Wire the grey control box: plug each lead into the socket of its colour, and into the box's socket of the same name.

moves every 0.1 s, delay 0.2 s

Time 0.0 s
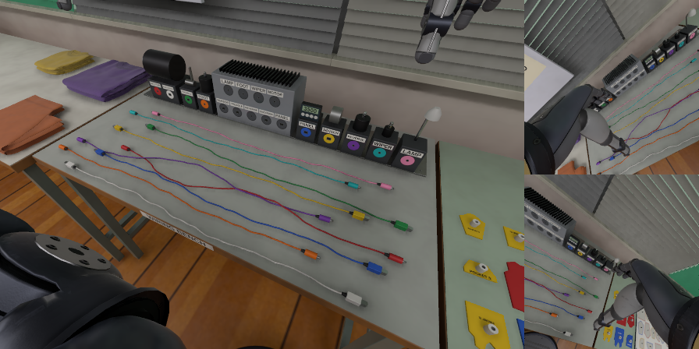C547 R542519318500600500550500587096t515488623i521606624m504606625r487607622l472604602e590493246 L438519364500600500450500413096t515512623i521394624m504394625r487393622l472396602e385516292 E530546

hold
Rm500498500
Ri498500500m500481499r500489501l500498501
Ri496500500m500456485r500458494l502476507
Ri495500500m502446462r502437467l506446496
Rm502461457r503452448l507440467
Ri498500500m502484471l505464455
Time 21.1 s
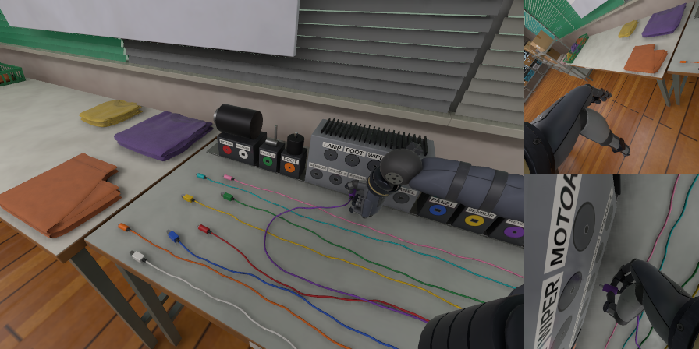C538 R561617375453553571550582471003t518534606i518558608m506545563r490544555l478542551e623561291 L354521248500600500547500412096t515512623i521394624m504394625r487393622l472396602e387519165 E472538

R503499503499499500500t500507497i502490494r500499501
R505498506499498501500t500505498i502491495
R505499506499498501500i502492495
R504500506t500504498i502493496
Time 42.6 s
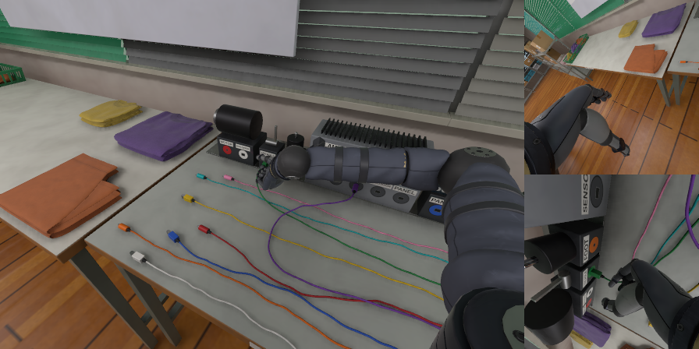C538 R497604397442515580530595504014t515526625i515566625m506544574r490540566l479539560e588563331 L354522248500600500547500412096t515512623i521394624m504394625r487393622l472396602e387519165 E472538

R480490491505489486500
R479491491505489486500
R478493491505488486500
R478494492505488487500e481490509
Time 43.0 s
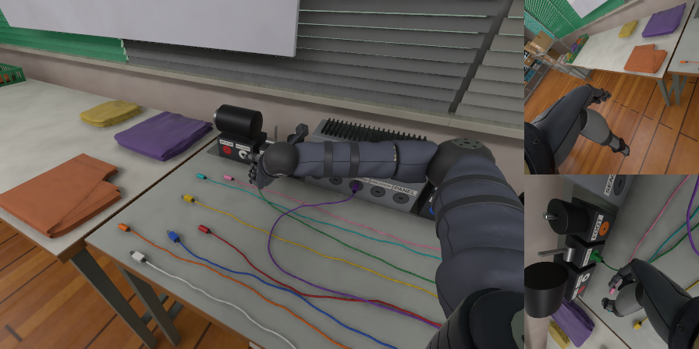C538 R490600393434520572545588516014t515526625i515566625m506544574r490540566l479539560e584561333 L354522248500600500547500412096t515512623i521394624m504394625r487393622l472396602e387519165 E472538

R477496492506489487500
R476497492506489486500
R476499492505489486500
R476500493505489487500
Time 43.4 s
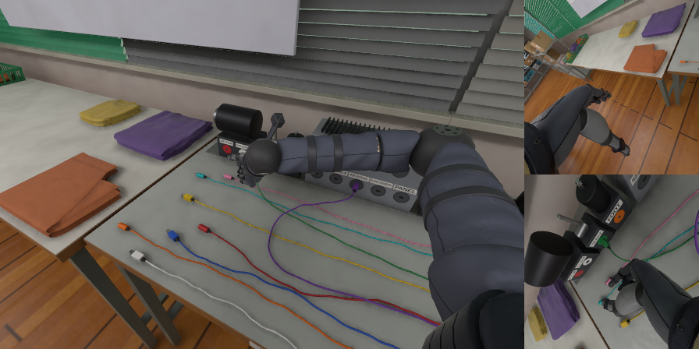C538 R479598389427529562557575532014t515526625i515566625m506544574r490540566l479539560e576557337 L354521248500600500547500412096t515512623i521394624m504394625r487393622l472396602e387518166 E472538

R476503493505489487500
R476505493506489486500
R477505494506489486500
R478507494505489486500
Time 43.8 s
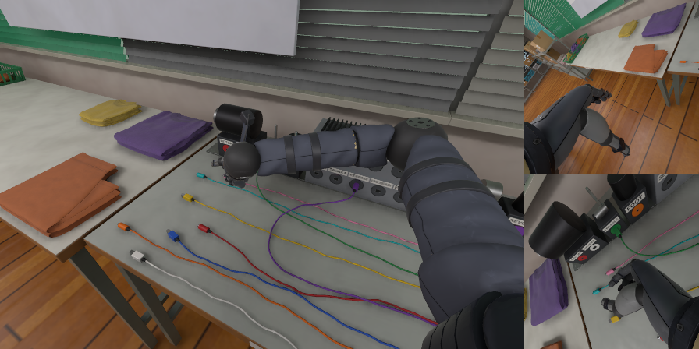C538 R469599385424540552564560548014t515526625i515566625m506544574r490540566l479539560e566555340 L354521248500600500547500412096t515512623i521394624m504394625r487393622l472396602e387518166 E472538

R478508495505489487500
R479510495505489487500
R480510495506489487500e476495502
R481511495506489486500e478495501
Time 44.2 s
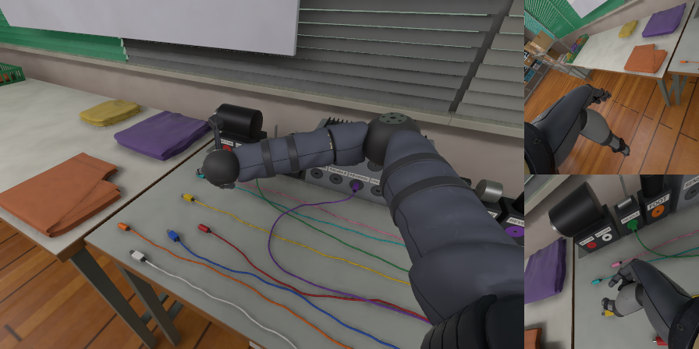C538 R459603383426552543566541563014t515526625i515566625m506544574r490540566l479539560e556553342 L354521248500600500547500412096t515512623i521394624m504394625r487393622l472396602e387518166 E472538

R483512495505489486500e479496500
R485513497505489486500e480497499
R486510498505489487500e482496499
R488510498505489487500
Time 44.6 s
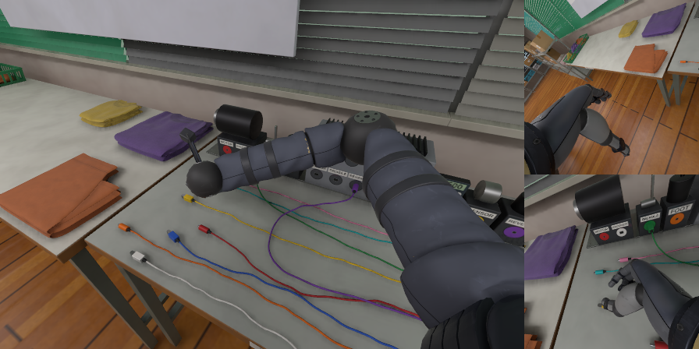C538 R451609380431563536560522577014t515526625i515566625m506544574r490540566l479539560e546552343 L354521248500600500547500412096t515512623i521394624m504394625r487393622l472396602e387519165 E472538

R491510498505489487500
R493511498505489487500
R495508499504493491500
R498506499502497496500
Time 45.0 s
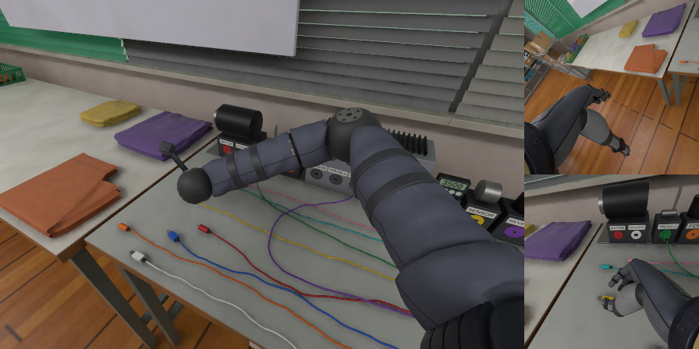C538 R447614379440574530549505587014t515526625i515566625m506544574r490540566l479539560e539551342 L354521248500600500547500412096t515512623i521394624m504394625r487393622l472396602e387519166 E472538

R500504500
hold
R500501500
hold
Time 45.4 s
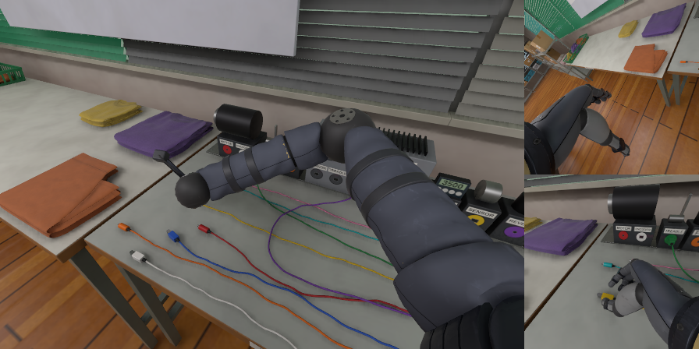C538 R446616379443577529545500589014t515526625i515566625m506544574r490540566l479539560e536551342 L354521248500600500547500412096t515512623i521394624m504394625r487393622l472396602e387519165 E472538

hold
hold
R501500500
hold
R502500500
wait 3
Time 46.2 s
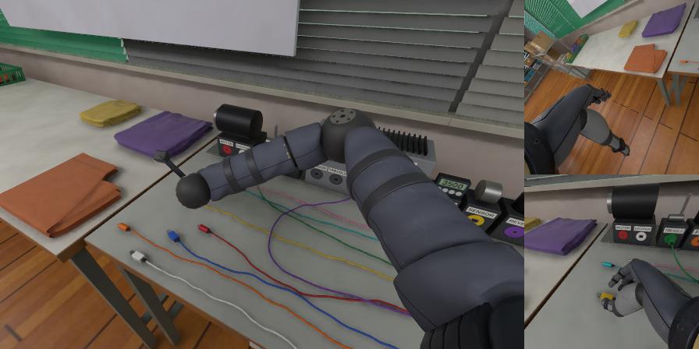C538 R446617379443577529545500589014t515526625i515566625m506544574r490540566l479539560e536551342 L354521248500600500547500412096t515512623i521394624m504394625r487393622l472396602e387519165 E472538

R501506500
R501512500
R500514500
R500512500
R500510499
